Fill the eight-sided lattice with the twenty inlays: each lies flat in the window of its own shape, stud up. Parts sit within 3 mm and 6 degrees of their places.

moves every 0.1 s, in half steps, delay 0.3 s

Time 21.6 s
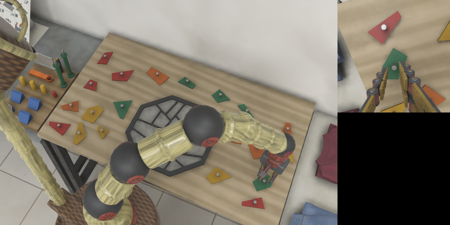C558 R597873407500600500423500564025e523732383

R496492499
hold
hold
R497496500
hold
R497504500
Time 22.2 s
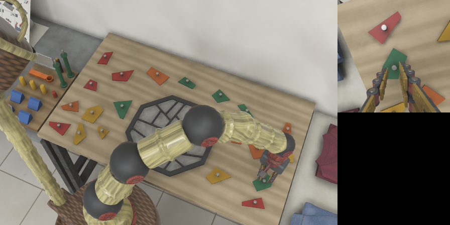C558 R597873407500600500423500564024e523732383

R496518502
R497532503
R499536501
R497530500500500500475
R496520499
R497508500
hold
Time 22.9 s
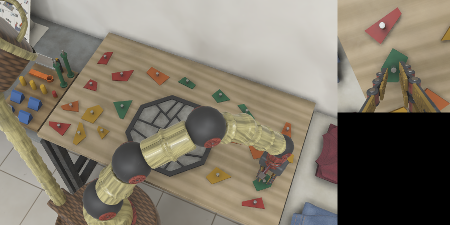C558 R597880407500600500423500564024e526736384

hold
hold
hold
hold
hold
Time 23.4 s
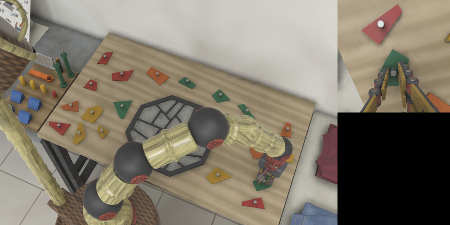C558 R597882407500600500423500564012e527737384

R497474497
R493454502500498500500
R481444518501492499500
R459452535500484500500
R437462559500476500500
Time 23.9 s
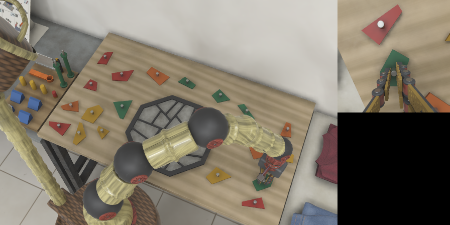C558 R597880407500600500423500564011e525734384

R419472575499468501500
R408484586500462500500
R404488591500460500500
R402494592501460501500
R402496592501458501500
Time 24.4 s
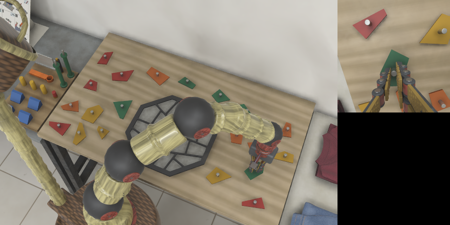C558 R583871420500600500412501547010e513726390

R400498592501458501500
R402498592501460501500
R407504588501462501500
R416508580501464501500
R434510562501472501500
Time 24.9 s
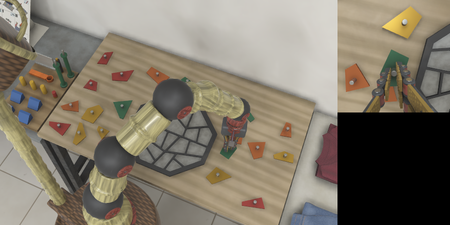C558 R558870444501600500401501512010e500723401

R453508541501480501500
R475504521
hold
hold
R503496497
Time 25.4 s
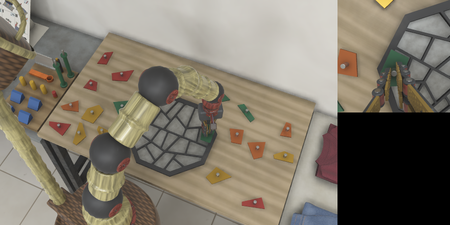C558 R540873461501600500401501487010e493724409

hold
hold
hold
R501496496
hold
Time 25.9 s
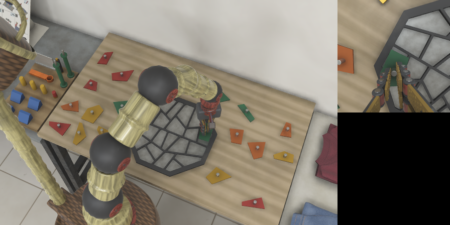C558 R540873461500600500401500487010e494724409

hold
hold
R497504497500508500500
R496512496500516500500
R497518494
R500520497
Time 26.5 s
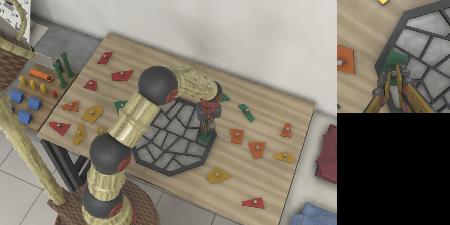C558 R540873461500600500401500487010e494724409

R500518497
R499516499
R499512499
R499510499
hold
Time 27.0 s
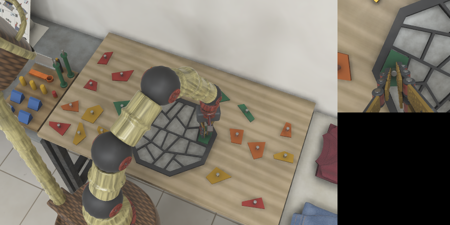C558 R540879461500600500400500494010e496727412

R500498497
hold
hold
hold
hold
R499498499500502500514
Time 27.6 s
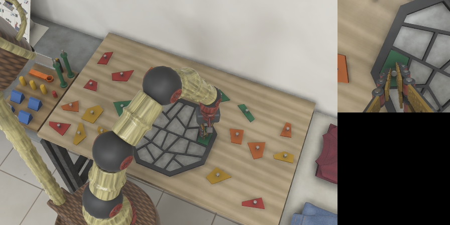C558 R540881461500600500400500494010e496728412

hold
hold
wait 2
R500496497
hold
hold
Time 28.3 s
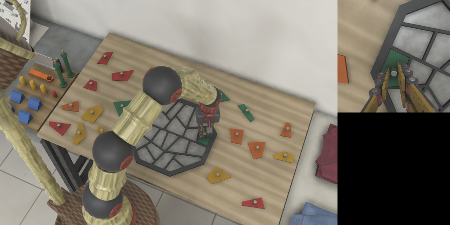C558 R540881461500600500400500495025e497728412

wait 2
R500472497
R503448497
R521448492
R542470485500498500500
R571486477
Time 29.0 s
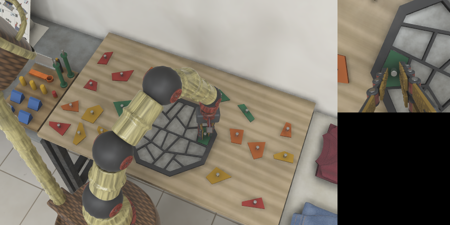C558 R540878461500600500400500495025e495725410

R595490472500498500500
R609492465500498500500
R612494463500498500500
R612496463500498500500
R611500464
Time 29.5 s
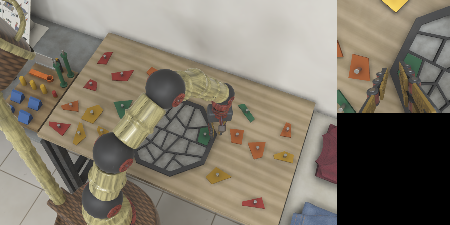C558 R556872456500600500400500493025e503727406

R607504468500498497500
R597510470500496497500
R574510476
R550510481
R524504492
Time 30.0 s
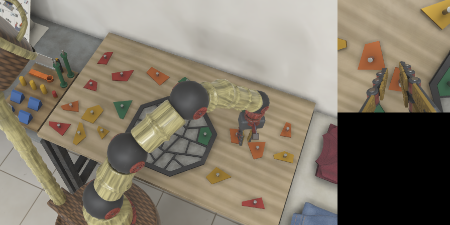C558 R585873448499600501400499491025e519737403

hold
hold
hold
R499498499
hold
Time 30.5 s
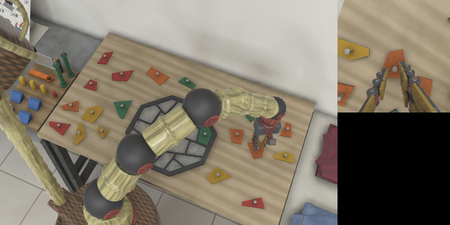C558 R595875445500600501400500490025e523740402

R497508500
R496528502
R496538502500500500475
R497526500
R497508500
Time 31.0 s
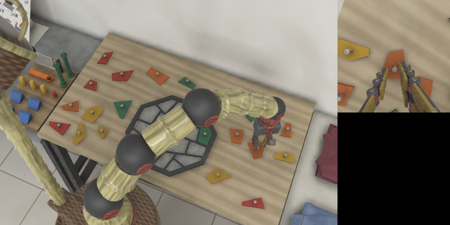C558 R595877445500600500400500490025e524742403

hold
hold
hold
hold
hold
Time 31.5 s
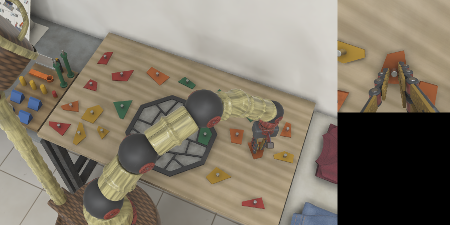C558 R595882445500600500400500490012e525744404

hold
hold
hold
R496496502
hold
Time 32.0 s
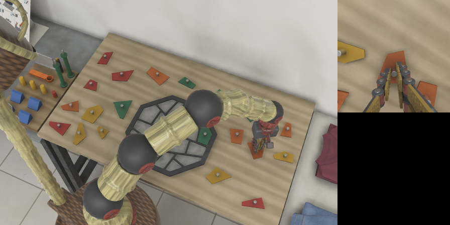C558 R595882445500600500400500490010e525744404

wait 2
R496474499
R492454500500498500500
R476442508499492499500
R449450513500486500500
R419462525500478500500
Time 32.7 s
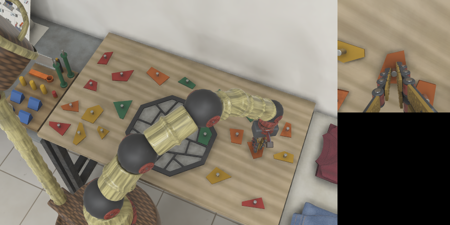C558 R594879445500600501401500490010e523741403

R396472532500470500500
R379484538499464501500
R375488539499462501500
R374494538499462501500
R375496539501462501500
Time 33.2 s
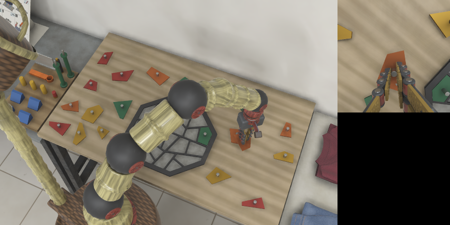C558 R573870452501600500405501469010e510730404

R372496539501462501500
R372496539500462503500
R374498538500462503500
R377500538500462503500
R384504536501464501500
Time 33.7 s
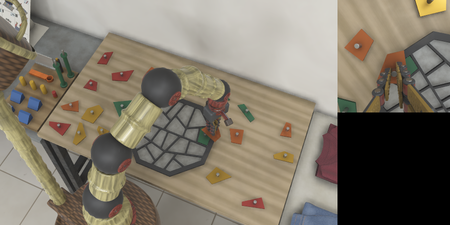C558 R541870462501600500421501439010e492723408

R394508534501468501500
R416510525500474503500
R443508517500482503500
R472506507
R492500500501498501500
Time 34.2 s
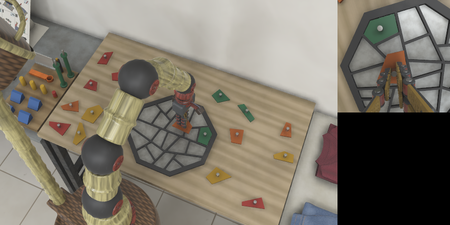C558 R512872471501600500443500418010e479721413

hold
hold
hold
hold
hold
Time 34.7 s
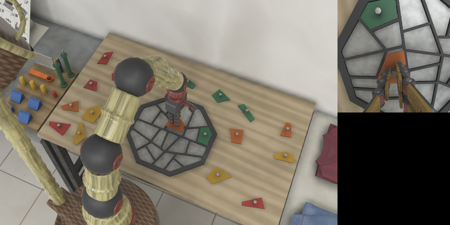C558 R508873472500600500446500416010e478721414

R503496497
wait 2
R501496496
hold
R500506497
R498522496
R498530496500498500500
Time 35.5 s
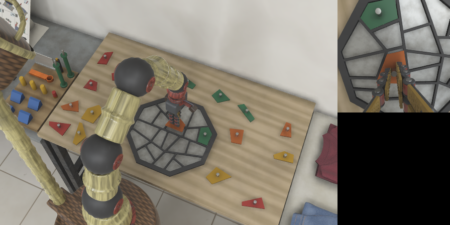C558 R509873472500600500446500416010e478721414

R500524497
R500516497
R500510497
R500504497
R501500499
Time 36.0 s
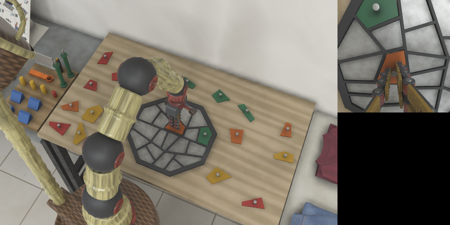C558 R509880472500600500447500415010e480725418

hold
hold
R500498497500500500514
hold
hold
hold
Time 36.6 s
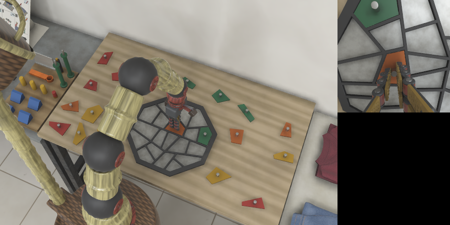C558 R509881472500600500447500415010e480725418

hold
hold
hold
hold
hold
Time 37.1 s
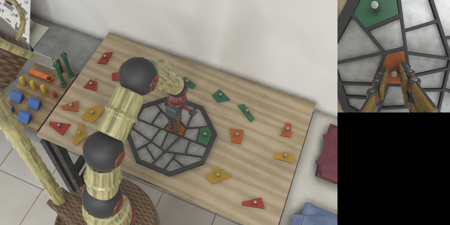C558 R509881472500600500447500415024e480726418

hold
R501470499
R497446500
R479448508
R451472514
R420486532500502500500
R398490544
R381492550
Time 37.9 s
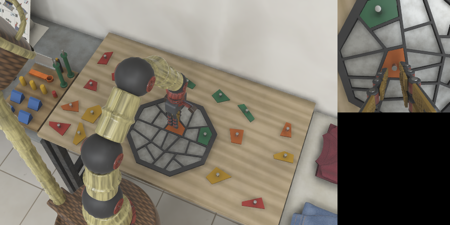C558 R506873473500600500447500415024e476721415

R376494551
R373496551
R376500551
R381504550501502501500
R391508546
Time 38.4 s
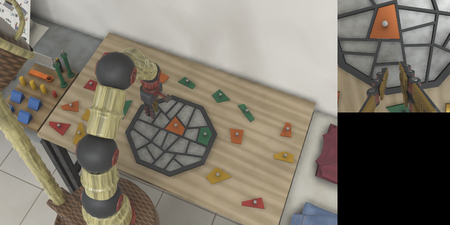C558 R477872485501600500446500416024e461721421

R415512535
R440512523
R471506511
R490500502
hold
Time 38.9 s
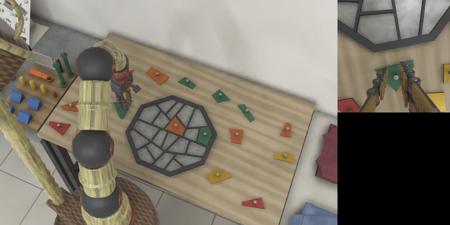C558 R450875497502600500445500416024e449726428

hold
hold
R500518497
R500536497500500500475
R500536497
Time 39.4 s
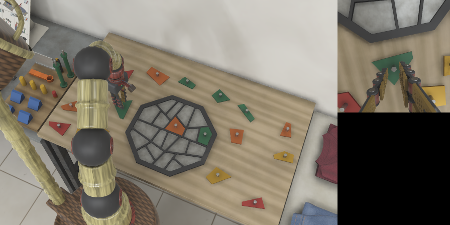C558 R448875498501600500445500416024e448726429

R500516500501500501500
hold
R501498496
hold
R500498497
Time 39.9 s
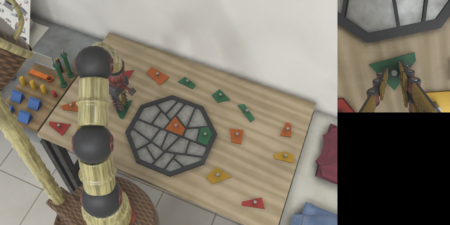C558 R448882498500600500445500416022e449730432

hold
hold
R500476497
R504456496500504500500
R518444495500518500500
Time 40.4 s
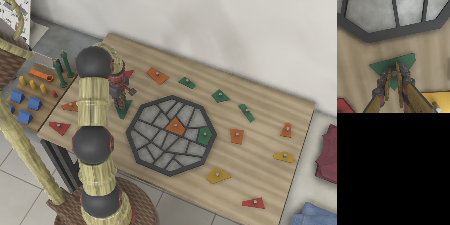C558 R448882498500600500445500417011e449730432

R536450490500538500500
R560462485500562500500
R577474482500582500500
R588484479500594500500
R594488479500600500500
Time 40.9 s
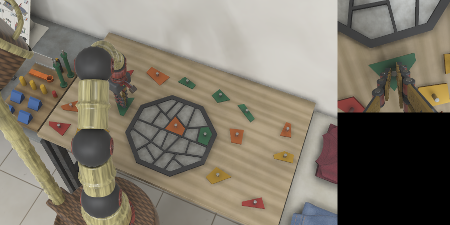C558 R453873497500600500430500428010e452724426

R594492479500602500500
R594494479500602500500
R594496479500602497500
R595496477500602497500
R594496479499602499500
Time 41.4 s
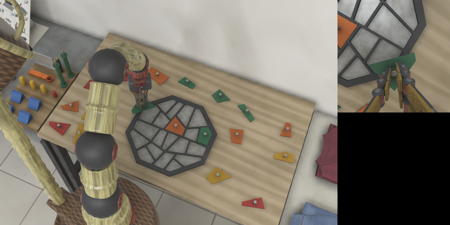C558 R476870493499600500400499507010e464722422

R594494479500602500500
R594496479501602499500
R595496477501604499500
R595496477501604499500
R594498479499602499500
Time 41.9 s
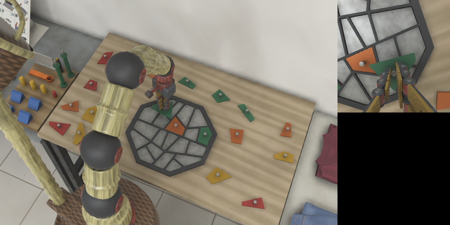C558 R501870488499600500445500583010e475723420

R588504479499596499500
R582508483501586499500
R563508485501568499500
R544508489501548499500
R522504494500526497500
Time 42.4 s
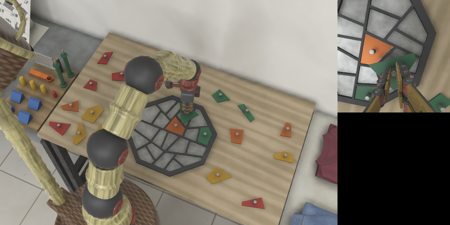C558 R525871483499600500531500595010e487727419

hold
hold
hold
R498512496
R498528496
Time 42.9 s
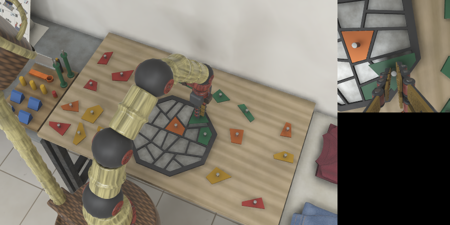C558 R533874481500600500558500582010e490729419

R498532496
R500520500
R500510497
R500508497
hold
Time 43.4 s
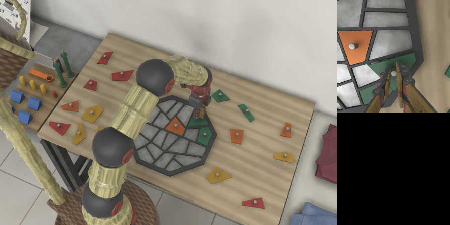C558 R533879481500600500558500582010e492732422

R500498497
hold
hold
R500498497500500500514
hold
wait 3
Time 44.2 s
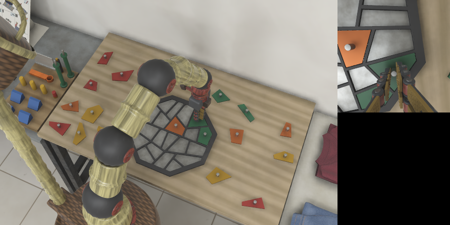C558 R533881481500600500557500582010e492733423

hold
hold
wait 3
R500470497
R504446498
R523448502
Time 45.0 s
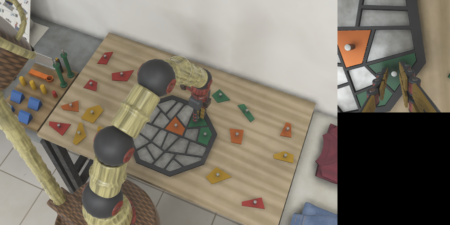C558 R533881481500600500557500582025e492733423

R542472501
R574488509499502501500
R597490517
R610492518
R614494516501502499500
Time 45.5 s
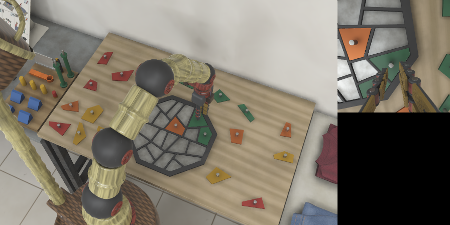C558 R538873482500600500557500582025e495731420

R614496516
R614498516
R608504516
R598510515501502499500
R575512510
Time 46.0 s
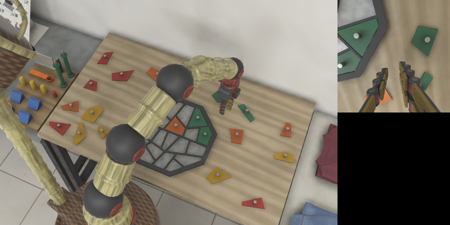C558 R567872487499600500559501581025e510744424

R551510507
R524504503
hold
hold
hold
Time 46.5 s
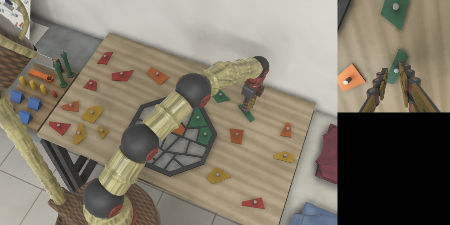C558 R588876491499600500559500580025e520756426

R499498499
hold
R499508499
R499528499
R497538497500500500475
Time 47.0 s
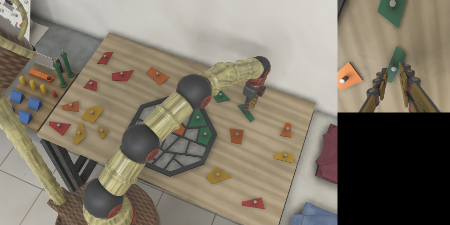C558 R588876491500600500559500580025e520756426

R499528499
R500508500
R499498499
hold
hold
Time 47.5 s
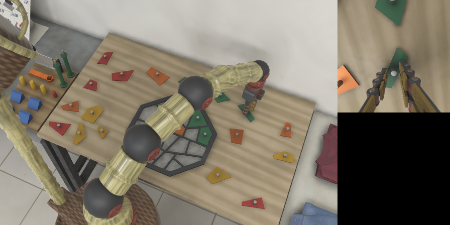C558 R588883491500600500559500580025e521760427

hold
hold
hold
hold
hold
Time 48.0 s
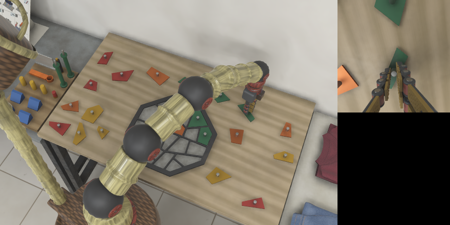C558 R588883491500600500559500580011e521760427

R496496499
hold
hold
hold
R497474497
